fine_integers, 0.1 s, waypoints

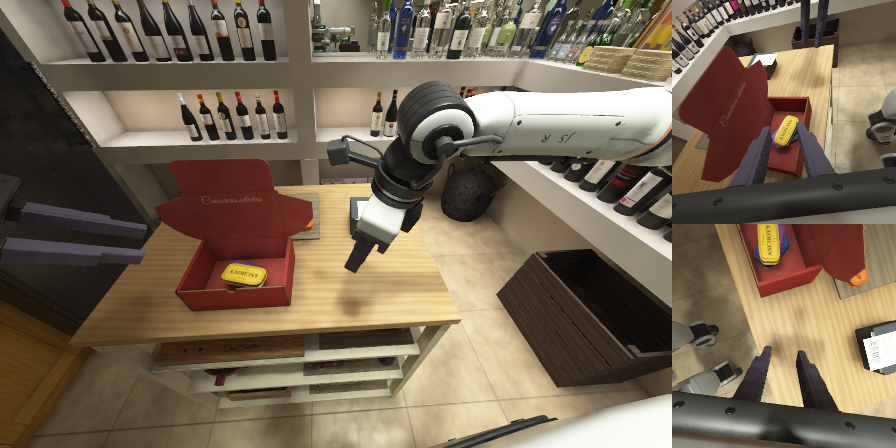R 406 -124 180, 21 17 -96, 79 -61 6, 38. L 452 222 254, 25 -72 -65, -97 -16 -19, 39. Base. Head -14 42. Camera 151 -20 503, 72 -18 -67, -24 -97 0
40609,-12388,17958,-27297,-13655,-4109,3832,45242,22221,25366,18659,-17233,10329,3886,0,0,0,-2429,7325

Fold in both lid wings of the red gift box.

43698,-11740,18593,-26539,-14799,-4674,3832,47693,24902,25371,18962,-18208,9705,3886,-9,3,-3,-2353,7331
